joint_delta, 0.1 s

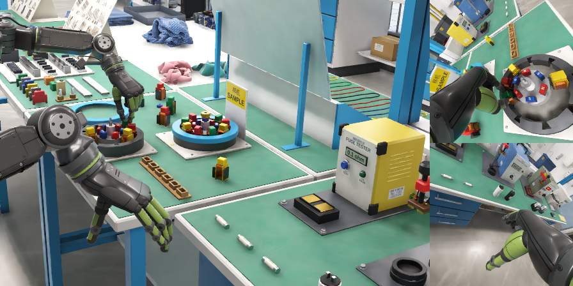R joints 93 97 -78 128 -105 74 -138, 381 -400 192, 1 0 -100, 99 -16 0, 96, tips 15 -12 123, 21 106 124, 4 106 125, -13 107 122, -28 104 102. L joints 80 86 -88 83 124 -61 -66, 428 482 77, 3 0 -100, -64 77 -2, 7, tips 15 -31 124, 16 -61 126, 7 -45 63, -10 -43 56, -22 -41 51. Torso joints 381. Base. Camera 335 -1310 733, 18 91 -38, 98 -18 3

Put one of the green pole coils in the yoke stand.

L519502520515475482550508t500506500i499493500m500501505r500501502l500500503
